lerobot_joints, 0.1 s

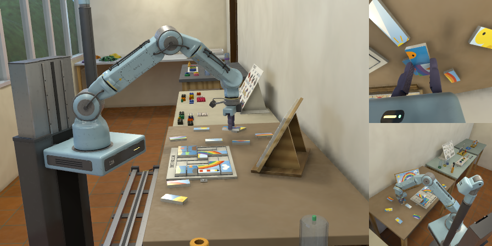R joints -29 49 15 83 -32 58 27, 530 366 64, 0 -1 -100, -13 99 -1, 34. Torso joints 541. Base. Camera 1148 -1311 532, -44 86 -25, 90 44 -4
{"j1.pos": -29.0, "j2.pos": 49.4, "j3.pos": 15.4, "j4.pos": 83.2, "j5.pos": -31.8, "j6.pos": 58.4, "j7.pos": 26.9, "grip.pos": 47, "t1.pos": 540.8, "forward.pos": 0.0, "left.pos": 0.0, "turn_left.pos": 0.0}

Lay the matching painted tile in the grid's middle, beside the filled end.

{"j1.pos": -23.0, "j2.pos": 45.6, "j3.pos": 16.1, "j4.pos": 92.1, "j5.pos": -32.4, "j6.pos": 53.7, "j7.pos": 23.0, "grip.pos": 33, "t1.pos": 541.1, "forward.pos": 0.0, "left.pos": 0.0, "turn_left.pos": 0.0}
